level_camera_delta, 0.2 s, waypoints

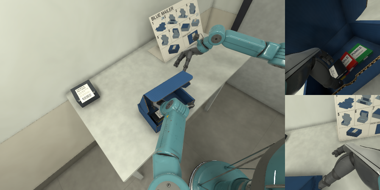R 154 550 556, -52 70 -49, -23 44 87, 95, tips 15 -8 124, 21 101 126, 4 102 125. L 32 643 333, -1 100 0, 56 1 -83, 65, tips 15 -6 124, 21 -86 125, 4 -86 125. Base. Camera 675, -8 82 57, 100 10 0

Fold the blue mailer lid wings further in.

R500500499500500500499t500500500i500501500m500500500 L498494500503504501501t500501500i500500500m500500500 B500500500
